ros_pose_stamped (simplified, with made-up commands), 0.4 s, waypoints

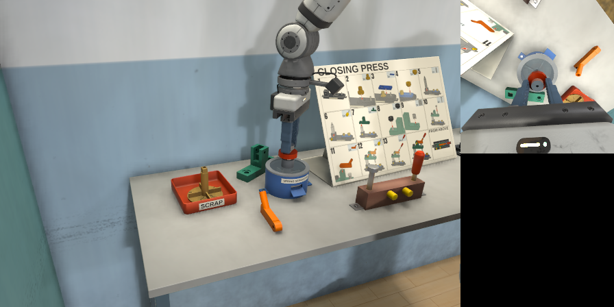R 523 12 113, 1 1 -100, -12 99 0, 32. Camera 229 680 408, 51 -76 -40, -83 -56 0
pose: {position: {x: 0.5231, y: 0.0124, z: 0.1127}, orientation: {x: -0.058, y: 0.998, z: 0.002, w: 0.004}}
gripper: {position: 0.0324}

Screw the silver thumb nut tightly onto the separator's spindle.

pose: {position: {x: 0.5230, y: 0.0125, z: 0.1135}, orientation: {x: -0.491, y: 0.871, z: 0.000, w: 0.002}}
gripper: {position: 0.0331}
